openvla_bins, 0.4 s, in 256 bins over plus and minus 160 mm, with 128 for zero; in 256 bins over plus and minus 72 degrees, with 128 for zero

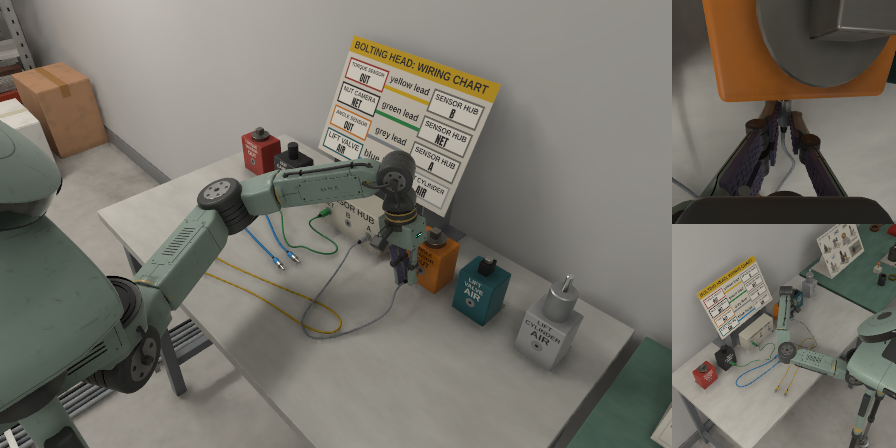R 154 110 1064, 16 84 52, 68 29 -67, 12. Base. Camera 801, 1 -78 -62

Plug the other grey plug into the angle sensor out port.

134 125 131 128 128 128 1 128 128 128
